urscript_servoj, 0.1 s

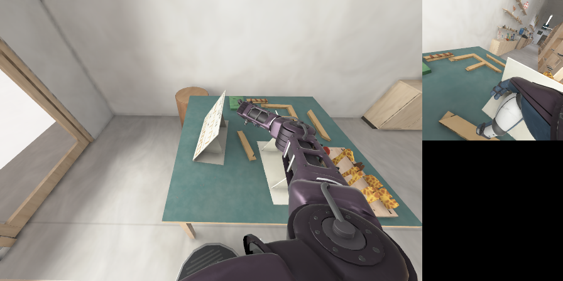R joints 64 47 -76 52 36 -72 127, 587 -497 1004, 37 -8 -93, -22 -98 0, 58, tips 12 4 104, 19 75 105, 6 74 105, -8 34 55, -18 33 50. Torso joints 819. Base. Head -24 48. Camera 123 -36 1538, 61 -27 -75, -41 -91 0
servoj([1.1229, 0.8273, -1.3290, 0.9014, 0.6218, -1.2612, 2.2112])
rq_move(72)
set_thumb([0.012, 0.004, 0.104])
set_index([0.019, 0.075, 0.105])
set_middle([0.006, 0.074, 0.105])
set_ring([-0.008, 0.034, 0.055])
set_little([-0.018, 0.033, 0.050])
set_torso([0.819])
set_base([0.000, 0.000, 0.0000])
set_head([-0.4205, 0.8395])

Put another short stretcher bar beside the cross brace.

servoj([1.1316, 0.8313, -1.3399, 0.9046, 0.6298, -1.2622, 2.2111])
set_thumb([0.012, 0.003, 0.104])
set_torso([0.792])
set_base([0.000, 0.000, 0.0001])
set_head([-0.4175, 0.8395])
